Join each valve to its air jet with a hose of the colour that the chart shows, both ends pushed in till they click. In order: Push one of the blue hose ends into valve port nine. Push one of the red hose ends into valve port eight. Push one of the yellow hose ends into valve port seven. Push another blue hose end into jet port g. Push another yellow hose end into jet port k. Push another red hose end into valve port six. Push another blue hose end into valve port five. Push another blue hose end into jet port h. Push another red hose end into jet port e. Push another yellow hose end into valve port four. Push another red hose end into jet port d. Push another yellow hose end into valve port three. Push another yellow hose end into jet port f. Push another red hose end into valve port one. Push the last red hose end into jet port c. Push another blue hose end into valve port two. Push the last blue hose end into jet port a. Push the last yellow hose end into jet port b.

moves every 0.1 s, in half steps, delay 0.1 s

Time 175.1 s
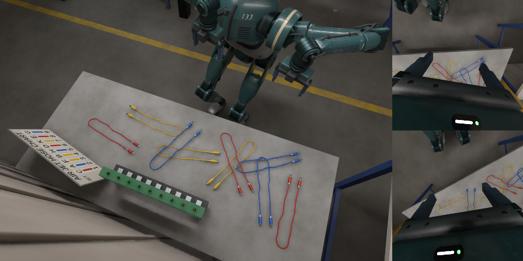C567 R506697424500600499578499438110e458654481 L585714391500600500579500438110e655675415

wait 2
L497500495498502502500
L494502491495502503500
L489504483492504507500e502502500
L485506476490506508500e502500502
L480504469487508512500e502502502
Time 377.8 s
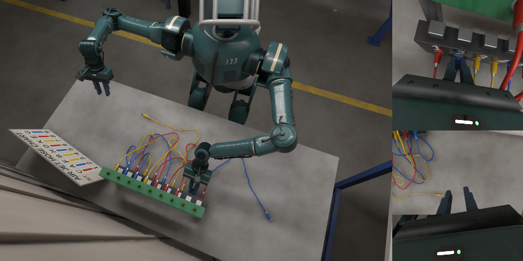C567 R392729393494594467402501520028e397706480 L489773295478579442407500537012e571702329

L491496476
L490496469
L487496465
L498504498500500500500
hold
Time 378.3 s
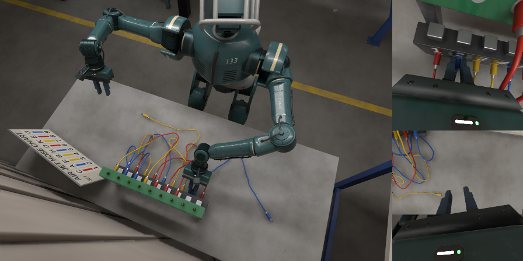C567 R392729394494594467402501520028e397706480 L489773295478579443407501537013e570702329

hold
hold
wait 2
L498504500
L500504502
hold
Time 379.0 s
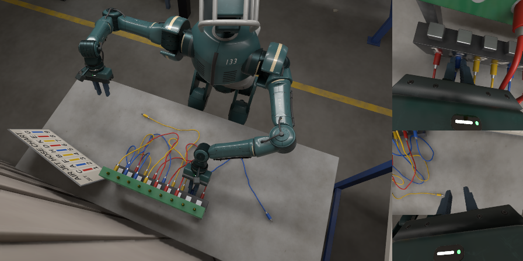C567 R391729393494594467402501520028e397706480 L489773295478579443407501536013e570703329

hold
L500504502502500500516
hold
hold
hold
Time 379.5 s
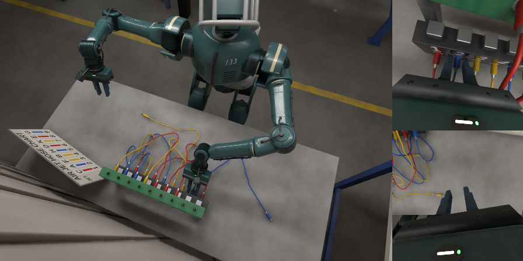C567 R391729393494594467402501520028e397706480 L489774295478579443407500536028e570703329

L502498502
L506488511
L511470525
L517440545e524460501
L526414559500498500500e530444504
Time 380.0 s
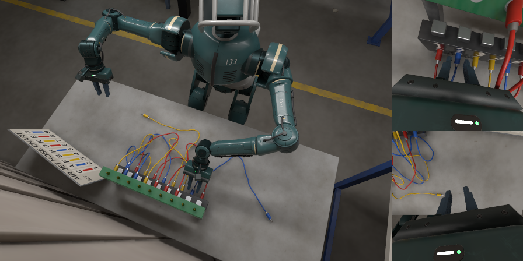C567 R391729393494594467402501520028e397706480 L490769299478579443407500536029e572701329

L547408549500490500500e545442508
L572422525502482498500e559456510
L598454492502470498500e569472512
L618486466502462500500e579494515
L625508451502458500500e578506516
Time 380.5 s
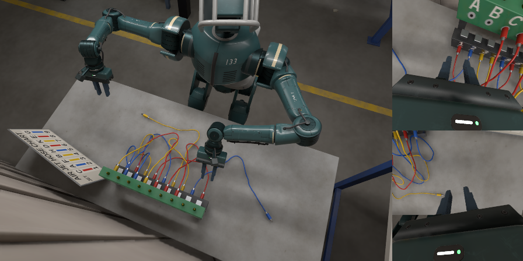C567 R391729393494594467402501520028e397706480 L508751305487579440402500521029e585689331

L626516447502458500500e574510520
L622522446502458498500e565514520
L620524444502458498500e559518521
L618528443502458500500e555516522
L618534445502460500500
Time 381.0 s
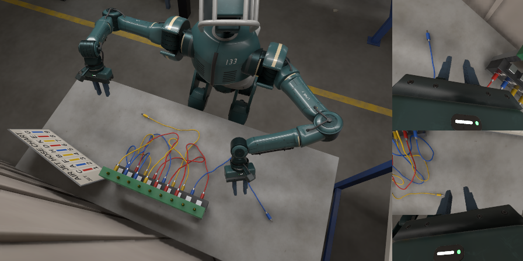C567 R391729393494594467402501520028e397706480 L541756290511580442402500483029e605692336

L614538446502460500500
L606548451500464500500
L578560461500474500500
L549570471500484500500e498522498
L522558484
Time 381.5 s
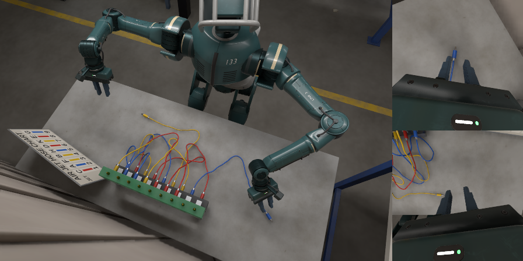C567 R391729393494594467402501520028e397706480 L567769278527581449412500453029e614699340

L506538493
L500518498
hold
hold
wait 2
L503506495
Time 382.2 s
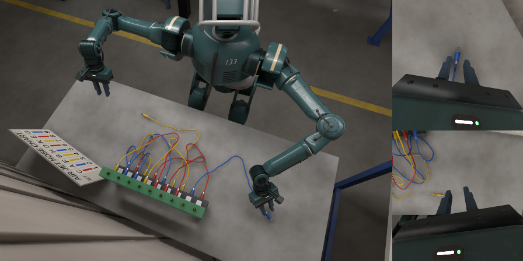C567 R391729393494594467402501520028e397706480 L569777276528581449412500452029e612702339

L507514487500498500500
L510526482500496500500
L510532482
L507528485498498500500
L506518493
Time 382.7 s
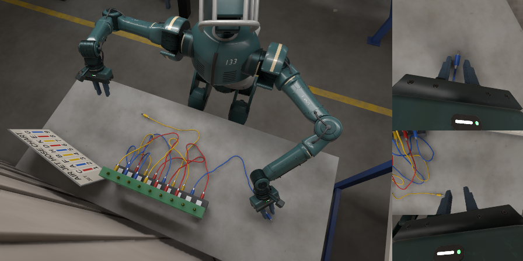C567 R391729393494594467402501520028e397706480 L571782273529581450413500450029e611704338

L503510496
hold
hold
hold
L498498500500500500471
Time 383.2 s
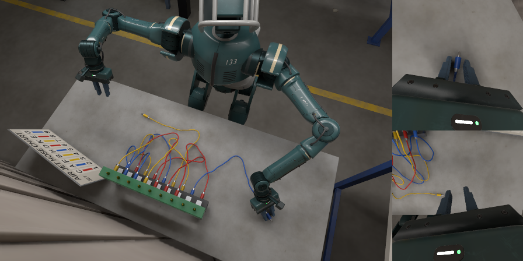C567 R391729393494594467402501520028e397706480 L571784272530581449414500450029e610705337

hold
L500500500
hold
hold
hold
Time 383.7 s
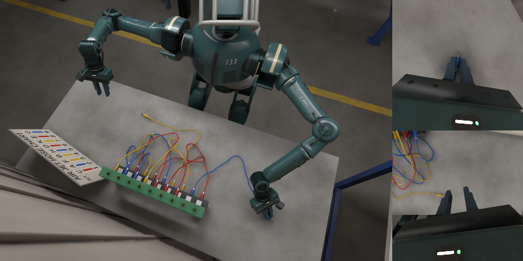C567 R391729393494594467402501520028e397706480 L571784272530581449414500450013e610705337

L498492502
L493478505
L480450506500502500500
L467418511500504500500e504462503
L444406521500510500500e496458499
L422418529500522500500e487466495
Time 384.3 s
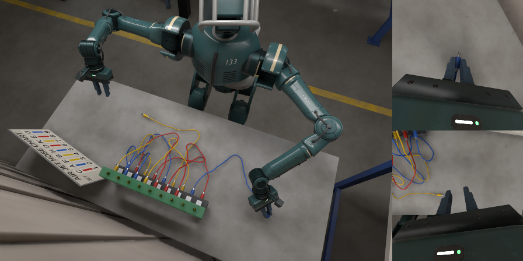C567 R391729393494594467402501520028e397706480 L567774273529581448413500451013e611701338

L407438534500534500500e483472494
L396450537500540500500e475474491
L391458540500544500500e466480487
L389462542502546500500e462482486
L387466542502546500500e460478487
